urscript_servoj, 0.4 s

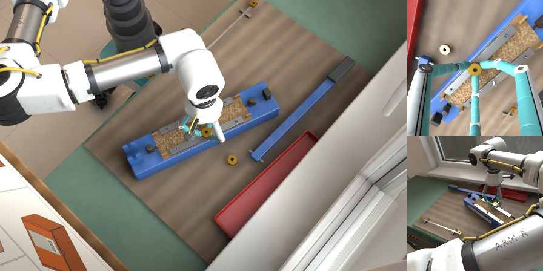R joints 124 59 -111 118 102 -85 -108, 550 -282 98, 0 0 -100, -96 28 0, 20, tips 0 -17 199, 15 9 199, -14 9 198. Torso joints 242. Base. Camera 818 -594 1136, -24 27 -93, 82 57 -5
servoj([2.1570, 1.0335, -1.9356, 2.0651, 1.7741, -1.4900, -1.8775])
rq_move(225)
set_thumb([0.000, -0.017, 0.199])
set_index([0.015, 0.009, 0.199])
set_middle([-0.014, 0.009, 0.198])
set_torso([0.242])
set_base([0.000, 0.000, 0.0000])

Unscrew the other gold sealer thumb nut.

servoj([2.1081, 1.0436, -1.8764, 2.0673, 1.7543, -1.5178, -2.8719])
rq_move(247)
set_thumb([0.000, -0.007, 0.196])
set_index([0.004, -0.001, 0.195])
set_middle([-0.003, 0.002, 0.194])
